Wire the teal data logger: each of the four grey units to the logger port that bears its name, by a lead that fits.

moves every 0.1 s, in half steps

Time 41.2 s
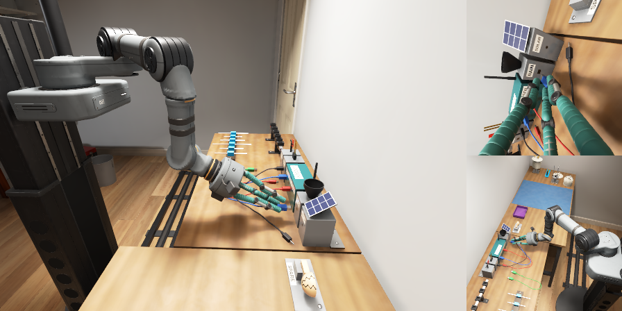C525 R531604376587549494471542414019e463508384

R501498490
hold
hold
hold
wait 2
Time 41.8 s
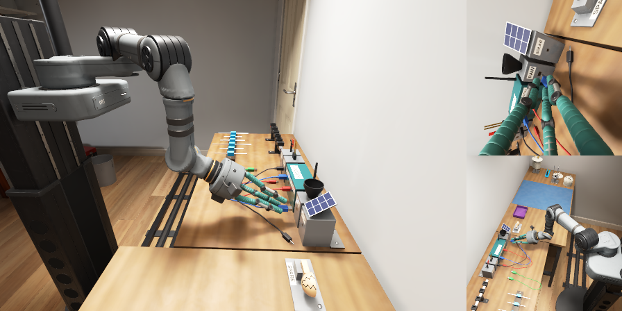C525 R532603374587549497473541413019e463508382

hold
R503500498
R508500498
R509500499
R510500501
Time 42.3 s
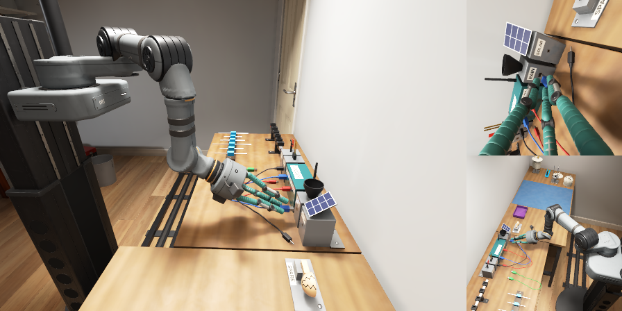C525 R533603374587550497473541413019e464508382

R510500501
R509500499
R508500498
R509500499
